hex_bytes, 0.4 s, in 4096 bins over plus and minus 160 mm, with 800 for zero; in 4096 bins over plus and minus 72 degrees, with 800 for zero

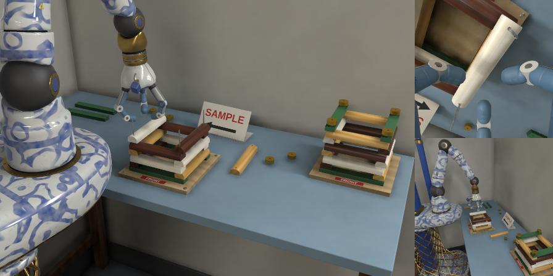R -165 529 1142, 8 100 -2, -90 8 43, 44, tips 0 -31 133, 26 15 132, -25 15 132. Base. Camera 1463, 0 46 89, 100 0 0

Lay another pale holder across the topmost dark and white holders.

68749963F7D58037E0BA880081F7ED7CA7E07E58297EA7E5800800800
